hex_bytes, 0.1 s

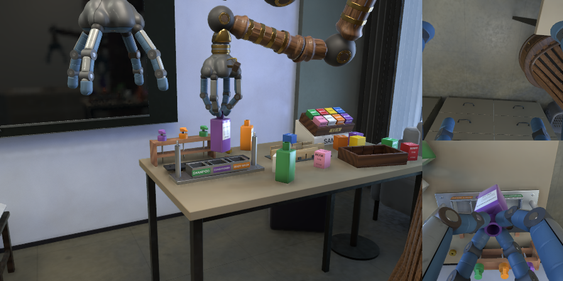R 30 178 1143, 0 100 0, -93 0 37, 18, tips 0 -18 178, 19 0 178, 0 20 179, -19 0 179. L -209 59 786, 0 100 0, 26 0 96, 195, tips 0 110 179, 110 0 179, 0 -110 179, -110 0 179. Base. Camera 418, 0 24 97, 100 0 0

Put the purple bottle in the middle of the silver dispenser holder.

8098018047F18057EBFB58008008008008008008008008008008008008057FF803800800800000800800800800800800800800800800800800800800800
